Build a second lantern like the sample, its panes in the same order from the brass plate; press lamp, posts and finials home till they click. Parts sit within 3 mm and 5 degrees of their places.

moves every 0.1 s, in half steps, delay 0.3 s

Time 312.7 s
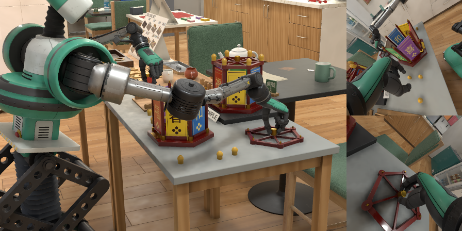C519 R583654654500600500594500534015t515531625i524561626m506561625r490540566l479539559e503602581 L472622713500600500436500577020t515477624i515429626m506456574r490459566l478461560e379598739

Rm500492497r500500497l500500498
Rr500500497l500500498
hold
R500488500r500501497l500501498
R500470500
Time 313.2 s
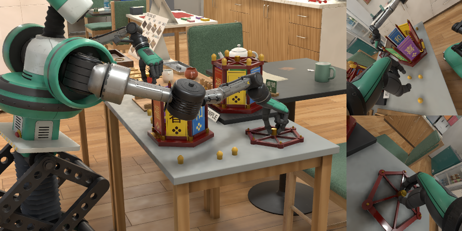C519 R583654654500600500594500534014t515532624i524561625m506560625r490540561l479540555e503602581 L472622713500600500436500577020t515477624i515429626m506456574r490459566l478461560e379598739

R500440500
R497412500r500501499l500501498
R490392501t501516495i498492498
R479386501t501518494i498491497m499491496r500501499
R463386503500496503500t502520493i498490496m499490495r500501499
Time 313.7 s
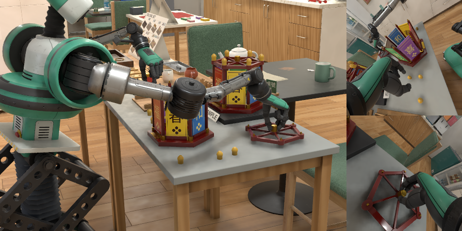C519 R583649654500600500594500534014t516532624i524561625m506561625r490541557l478541552e504600581 L472622713500600500436500577020t515477624i515429626m506456574r490459566l478461560e379598739

R450388504500494503500e507462479
R433396507500492500500m500490496r499501499e507466476
R421408508500492500500e504472473
R408420509499490501500e502478476
R400428509499488501500
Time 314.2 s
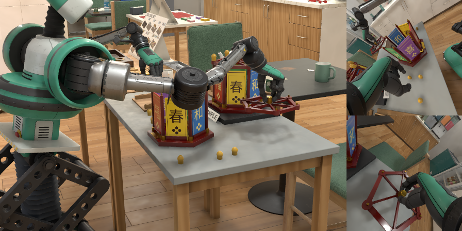C519 R578625655500600501593500536013t515532624i524561625m506560625r490542556l478542551e506591577 L472622713500600500436500577020t515477624i515429626m506456574r490459566l478461560e379598739

R392438511499488501500
R387450511500488503500
R385460512500486503500
R383468512500486503500
R380476512499486501500e501492501
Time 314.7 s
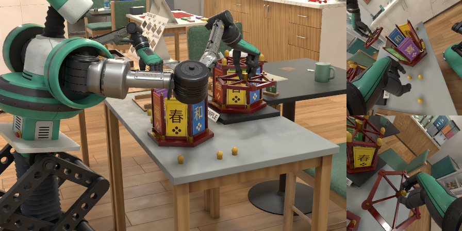C519 R554602657501600501590499544013t516532624i524561625m506560625r489543556l478542551e506586571 L472622713500600500436500577020t515477624i515429626m506456574r490459566l478461560e379598739

R377484512499486501500e501492507
R377492512499486501500
R378502513500486503500
R388512512500488503500
R408522509500490503500
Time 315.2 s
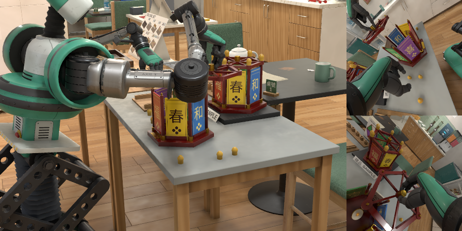C519 R525595660501600500584499554013t516532624i524561625m506560625r489543556l478542551e507585570 L472622713500600500436500577020t515477624i515429626m506456574r490459566l478461560e379598739

R436528507499492501500
R467532504
R489526503
R497512500501500501500
R500502500
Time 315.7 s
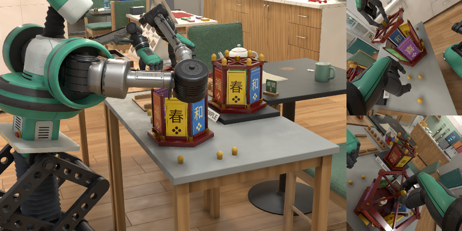C519 R502598663500600501579499561013t516532624i524561625m506560625r489543556l478542551e507587574 L472622713500600500436500577020t515477624i515429626m506456574r490459566l478461560e379598739

hold
hold
hold
R500508500497498497500
R501516501494498494500
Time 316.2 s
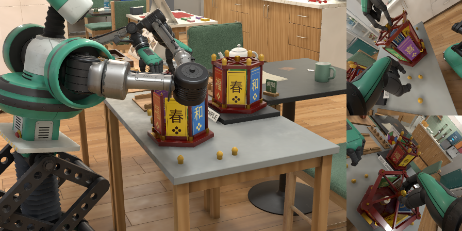C519 R499602664500600501578500562013t516532624i524561625m506560625r489543556l478542551e506589574 L472622713500600500436500577020t515477624i515429626m506456574r490459566l478461560e379598739

R500520503
R499514501
R500510500
R501506499
R500508500
R497510500
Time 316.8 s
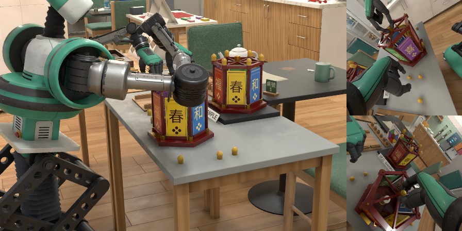C519 R499606664502600498578500563013t516532624i524561625m506560625r489543556l478542551e506590575 L472622713500600500436500577020t515477624i515429626m506456574r490459566l478461560e379598739

R497512500
R500512500
R500510500e500498494
hold
R499500499
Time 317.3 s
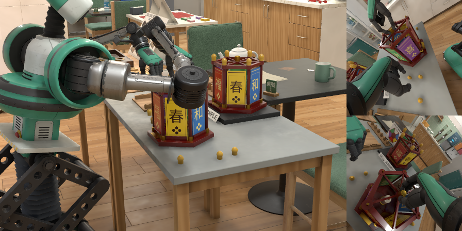C519 R500608664502600498578499563013t516532624i524561625m506560625r489543556l478542551e506591574 L472622713500600500436500577020t515477624i515429626m506456574r490459566l478461560e379598739

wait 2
Rt500510497i499495499m500495498
Rt499500500i500499500m500499500
Rt500499500i500501500m500501500
Rt500499500i500501500m500501500
Rt500498500i500502500m500502500
Rt500498500i500503500m500503500
Rt500493500i500508500m500509500r500499504l500499503
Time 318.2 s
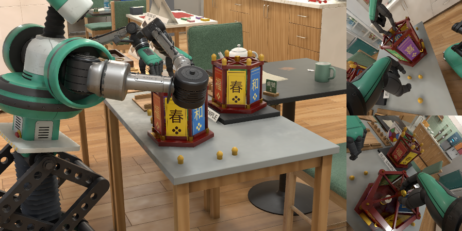C519 R500609664502600498578499563017t515530625i524563625m506562626r489543556l478542551e506591573 L472622713500600500436500577020t515477624i515429626m506456574r490459566l478461560e379598739

Ri500506500r500499503
Rm500505500r500498506l501498506
Rm500501500r500499504l501499503
Rr500500504
Rr500501503l500500502
Rr500500502
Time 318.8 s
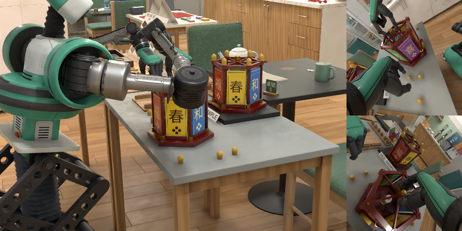C519 R500609664502600498578499563032t515523625i524570625m506571626r490541560l478540554e506591573 L472622713500600500436500577020t515477624i515429626m506456574r490459566l478461560e379598739

Rr500500502
Rl501500502
Rr500499501
hold
L500498500
R499490499e497502503 L499490499e503502494
R499476499501500499500e491498506 L499476499e504496490
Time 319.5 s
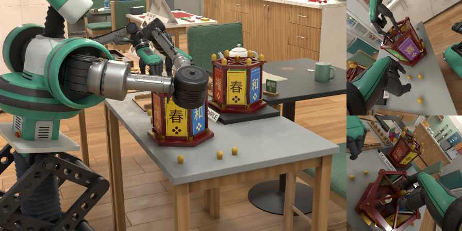C519 R500609664502600498578499563033t515523624i524570625m506571626r490541565l479539559e506591573 L472622713500600500436500577020t515477624i515429626m506456574r490459566l478461560e379598739

R499460499e484488504 L499460499e504484484
R497450500e482476504 L499448499501500499500e506472483
R497440500e482468507 L499440499e507464482
R499444499499500499500e483466506 L499446499e506462483
R500452500e483466503 L500452500e504462484
R500458500e484466499 L500458500e503462486
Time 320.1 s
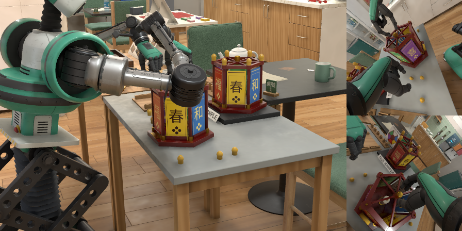C519 R499602664503600499578498563033t515523624i524570625m506571626r490540566l479539559e504588574 L472614713501600500436501577020t515477624i515429626m506456574r490459566l478461560e380595736

R500458500e484466499 L500458500e503462486
R500456500e484464499 L500456497e503460486
R500458500e484464499 L500456500e503458486
R500456500e484464499 L500456500e503458486
R500454500e486464500 L500456500e503458486
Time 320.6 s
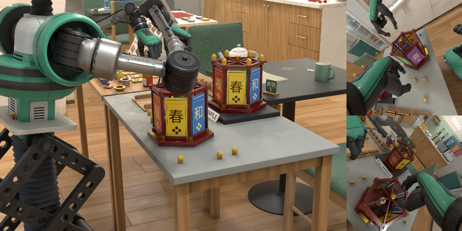C519 R499590664503600498578498563033t515523624i524570625m506571626r490540566l479539559e499580575 L471603713501600500436500577020t515477624i515429626m506456574r490459566l478461560e381585732

R500456500e486464500 L501458499e503460486
R500458500e484468501 L500458500e504460487
R500460500e483470503 L500460500e506462486
R501466501e482474501 L500466500e504464484
R501478501e484486501 L500478500499500501500e504478487
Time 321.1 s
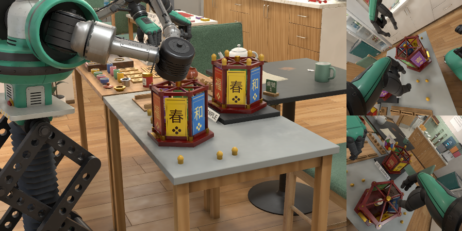C519 R499579664503600498578498563033t515523624i524570625m506571626r490540566l479539559e496570575 L471592713501600500436500577020t515477624i515429626m506456574r490459566l478461560e382575729

Re490502504 L500492500e504494490
R500502500
hold
R500498500500500500500
R499496499
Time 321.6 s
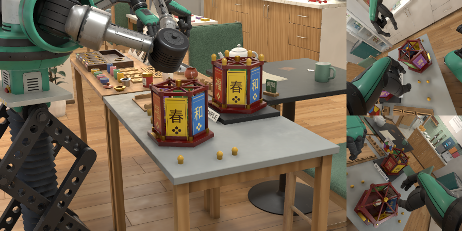C519 R499571664503600498578499563033t515523624i524570625m506571626r490540566l479539559e492566576 L471584713500600500436501577020t515477624i515429626m506456574r490459566l478461560e383568726

Rt500501500m500499500
R503506492
R510520482
R520540469
R529556455
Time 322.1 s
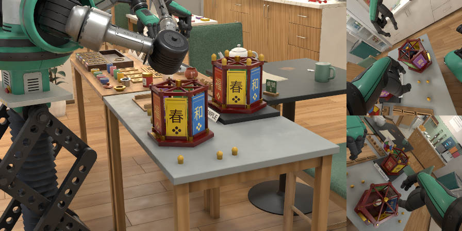C519 R500572664503600498578499563033t515523624i524570625m506571626r490540566l479539559e492566576 L472584713500600500436500577020t515477624i515429626m506456574r490459566l478461560e383569725

R534570441501502501500
R539578431
R540580430500502503500
R541580428
R540582430501504501500
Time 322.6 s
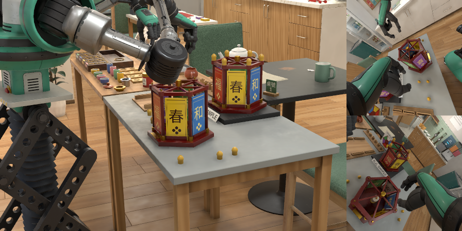C519 R505583655503600498578499563031t515524624i524570625m506570626r490540566l479539559e490571563 L472584713500600500436500577020t515477624i515429626m506456574r490459566l478461560e383569726

R541582428
R540582430501504501500
R541580428
R541584431501504501500e475474440
R540586432e479472450
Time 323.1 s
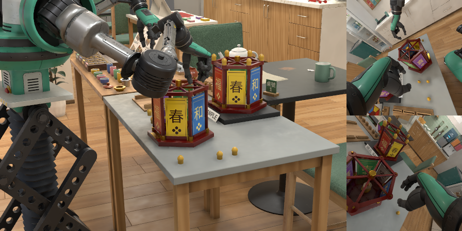C519 R515604637501600499579499561031t515524624i524570625m506570626r490540566l479539559e482572540 L472584713500600500436500577020t515477624i515429626m506456574r490459566l478461560e383569726

R537588435501504501500
R536590439501504501500
R529586449
R520580463500502500500
R510564479
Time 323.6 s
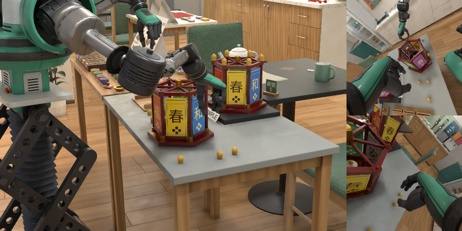C519 R525625620500600500581500559031t515524624i524570625m506570626r490540566l479539559e476567526 L472584713500600500436500577020t515477624i515429626m506456574r490459566l478461560e383569726

R504546493
R501524499
hold
R499502499
hold
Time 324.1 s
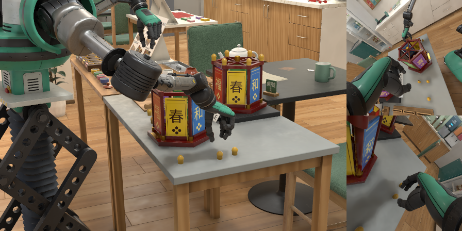C519 R529642612499600500582500557031t515524624i524570625m506570626r490540566l479539559e473570524 L472584713500600500436500577020t515477624i515429626m506456574r490459566l478461560e383569726

hold
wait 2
R504510499
R509522497
R507538499500502500500
R503546500
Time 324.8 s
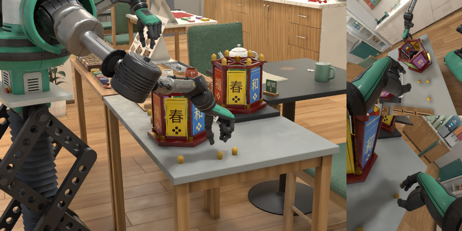C519 R529644612500600500582500557031t515524624i524570625m506570626r490540566l479539559e473570525 L472584713500600500436500577020t515477624i515429626m506456574r490459566l478461560e383569726

R499546501
R500534500
R500518500
hold
hold
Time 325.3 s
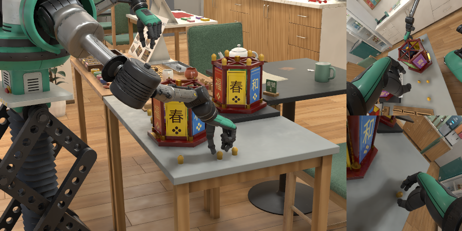C519 R530652611499600500582500557031t515524624i524570625m506570626r490540566l479539559e472575527 L472584713500600500436500577020t515477624i515429626m506456574r490459566l478461560e383569726

Rt500503500i500497500m500496500
Rt500505500i500495500m500494500
Rt500505500i500495500m500494500
Rt500505500i500495500m500494500
Rt500504500i500495500m500494500
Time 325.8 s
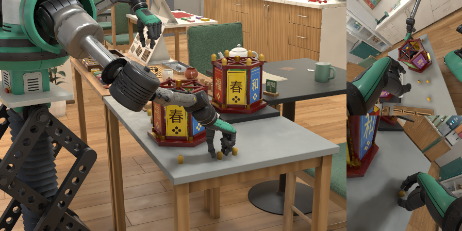C519 R530656612500600500582500557028t515525624i524568625m506568626r490540566l479539559e472577528 L472584713500600500436500577020t515477624i515429626m506456574r490459566l478461560e383569726

Rt500504500i500495500m500494500
Rt499500500i500495500m500499499
Ri500494500
Rt500502499i500498500m500497499
Rt501508498i499499499m500495499
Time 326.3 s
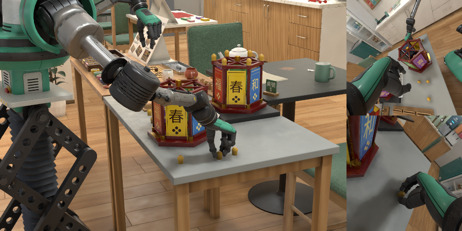C519 R530656612500600500582500557015t516530625i524561626m506560627r490540566l479539559e472576528 L472584713500600500436500577020t515477624i515429626m506456574r490459566l478461560e383569726

Rt501512497i499498498m500494498r500500497l500500497
hold
Ri499496499r500500497l501500497
Rr500500497l501501498
Rt501509498l501501498
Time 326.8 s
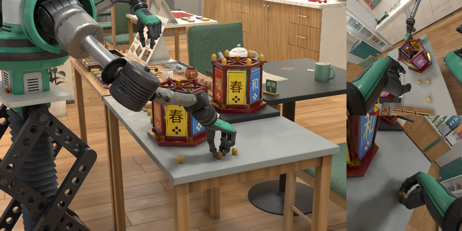C519 R530656612500600500582500557013t515531624i524559625m507559626r490540564l479539558e472576528 L472584713500600500436500577020t515477624i515429626m506456574r490459566l478461560e383569726

Rr500500497l500500498
Rt501510498r500501497l500500498
hold
R500490500t501511497r500501498l500501498
R500474500m499494498r500501498
R500450500l500501498
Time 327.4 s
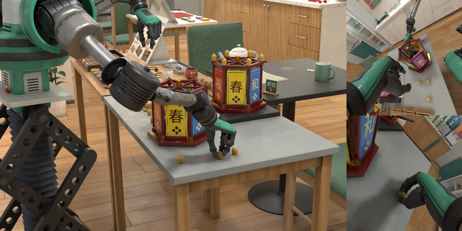C519 R530656612500600500582500557013t515531625i524559625m507559625r490540559l479540554e472576528 L472584713500600500436500577020t515477624i515429626m506456574r490459566l478461560e383569726

R499430501i499495498r500501499
R496412507r500501499
R487402518t501511497m500493497r500501499
R480398528t501512496
R472402537
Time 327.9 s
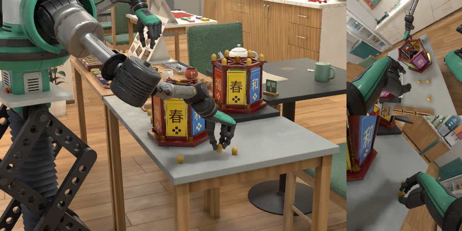C519 R530647612500600500582500557013t515532625i524559626m506559626r490542557l478541551e473572526 L472584713500600500436500577020t515477624i515429626m506456574r490459566l478461560e383569726

R466406545
R459412552e520498523
R457416556
R453420561
R450428563
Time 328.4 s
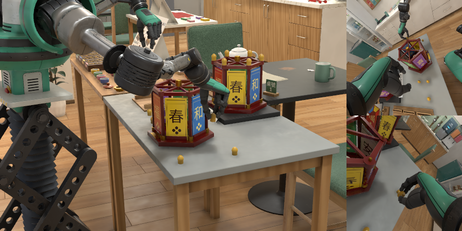C519 R526625618500600500582500557012t515532624i524559625m506559626r490542556l478541551e475566525 L472584713500600500436500577020t515477624i515429626m506456574r490459566l478461560e383569726

R452436565
R454452559
R460470551
R473492535
R486512517500498500500
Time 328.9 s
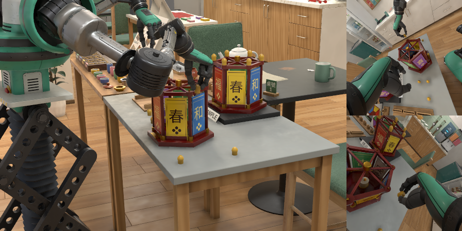C519 R514604634500600500582500557012t515532624i524559625m506559626r490542556l478541551e481571536 L472584713500600500436500577020t515477624i515429626m506456574r490459566l478461560e383569726

R496516504
R500510497
hold
Rm500492496
hold
